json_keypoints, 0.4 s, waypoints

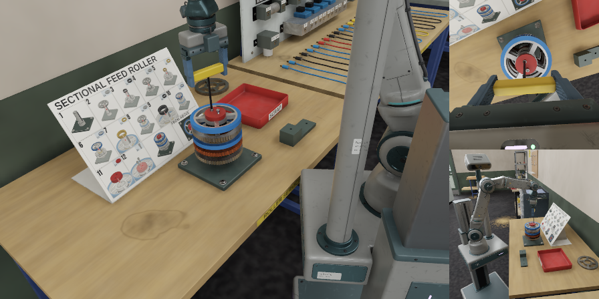R 219 464 281, 0 0 -100, 68 -73 0, 89. Base. Camera -630 281 682, 79 15 -59, 13 -99 -7
{"arm": {"points": [219.0, 464.3, 401.1, 181.9, 504.4, 281.2, 256.0, 424.3, 281.1]}, "base": [0.0, 0.0, 0.000]}

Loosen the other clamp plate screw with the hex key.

{"arm": {"points": [217.8, 463.4, 399.5, 167.8, 459.2, 279.8, 266.7, 466.9, 279.3]}, "base": [-0.1, 0.0, 0.000]}
